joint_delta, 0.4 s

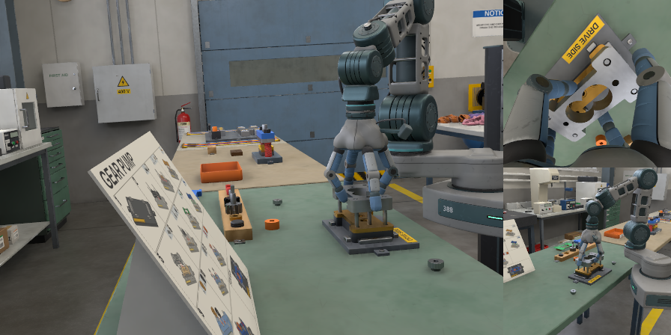R joints 57 -72 -11 137 2 53 45, 384 -84 943, 1 -2 -100, 86 -51 2, 50, tips 0 -34 156, 97 0 156, 0 36 157, -97 0 156. Torso joints 571. Base. Camera 1162 625 1177, -57 -81 -16, -81 58 -6

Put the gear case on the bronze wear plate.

R498502512512499476501485t500540476i500500500m500442452r500500500 B500500500
